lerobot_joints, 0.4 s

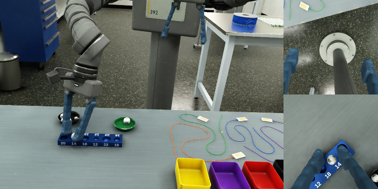R joints 84 8 -94 44 -133 86 -145, 770 -127 38, 32 -12 -94, -34 -94 0, 28. L joints 111 38 -90 120 -106 113 -142, 399 118 245, 0 0 -100, -13 -99 0, 124. Camera 1300 179 480, -86 -19 -47, -24 97 6
{"right_j1.pos": 84.1, "right_j2.pos": 8.4, "right_j3.pos": -93.8, "right_j4.pos": 43.9, "right_j5.pos": -132.8, "right_j6.pos": 85.6, "right_j7.pos": -145.3, "right_grip.pos": 23, "left_j1.pos": 111.2, "left_j2.pos": 38.1, "left_j3.pos": -90.1, "left_j4.pos": 120.1, "left_j5.pos": -106.3, "left_j6.pos": 113.5, "left_j7.pos": -142.1, "left_grip.pos": 100}

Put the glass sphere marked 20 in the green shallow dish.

{"right_j1.pos": 84.0, "right_j2.pos": 8.4, "right_j3.pos": -93.8, "right_j4.pos": 43.9, "right_j5.pos": -132.8, "right_j6.pos": 85.5, "right_j7.pos": -145.2, "right_grip.pos": 10, "left_j1.pos": 111.2, "left_j2.pos": 38.1, "left_j3.pos": -90.1, "left_j4.pos": 120.1, "left_j5.pos": -106.3, "left_j6.pos": 113.5, "left_j7.pos": -142.1, "left_grip.pos": 100}
